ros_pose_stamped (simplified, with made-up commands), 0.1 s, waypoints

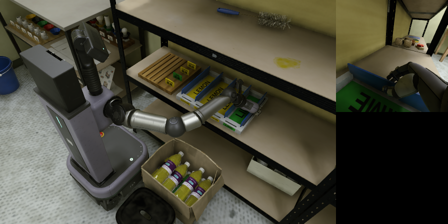R 535 -622 649, 66 -2 -75, 0 -100 2, 17, tips 13 25 105, 18 54 105, 3 54 106, -11 54 102. Base. Camera -378 -817 1521, 52 43 -74, 64 -77 0
pose: {position: {x: 0.5347, y: -0.6221, z: 0.6490}, orientation: {x: 0.935, y: 0.002, z: 0.356, w: 0.009}}
gripper: {position: 0.0168}
thumb: {thumb_x: 0.0127, thumb_y: 0.0246, thumb_z: 0.1048}
index: {index_x: 0.0180, index_y: 0.0542, index_z: 0.1053}
middle: {middle_x: 0.0032, middle_y: 0.0538, middle_z: 0.1056}
ring: {ring_x: -0.0105, ring_y: 0.0539, ring_z: 0.1021}
base: {forward: 0.0000, left: 0.0000, turn_left: 0.000}

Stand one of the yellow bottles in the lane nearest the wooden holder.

pose: {position: {x: 0.4963, y: -0.6143, z: 0.6888}, orientation: {x: 0.936, y: 0.002, z: 0.353, w: 0.007}}
gripper: {position: 0.0490}
thumb: {thumb_x: 0.0127, thumb_y: 0.0042, thumb_z: 0.1048}
index: {index_x: 0.0181, index_y: 0.0736, index_z: 0.1052}
middle: {middle_x: 0.0032, middle_y: 0.0704, middle_z: 0.1057}
ring: {ring_x: -0.0105, ring_y: 0.0706, ring_z: 0.1021}
base: {forward: 0.0001, left: 0.0000, turn_left: 0.000}
